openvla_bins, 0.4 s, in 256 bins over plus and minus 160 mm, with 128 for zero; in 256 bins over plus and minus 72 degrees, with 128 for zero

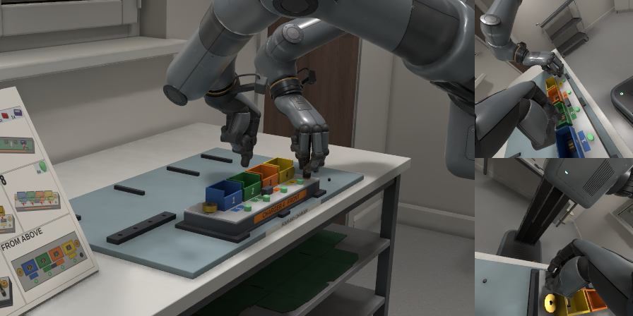R 138 11 1546, -3 97 25, 52 23 -82, 12, tips 17 33 124, 25 61 125, 6 61 125, -13 40 67. L 7 2 1377, -3 97 26, -40 23 -89, 0, tips 24 -44 81, 23 -47 124, 6 -44 75, -13 -40 67. Base. Camera 476, 4 -97 -26

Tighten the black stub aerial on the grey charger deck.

128 130 128 128 131 129 0 130 143 122 127 122 125 128 122 125 128 128 126 128 128 128 128 128 128 0 128 128 128 128 128 128 128 128 128 128 128 128 128 128 128
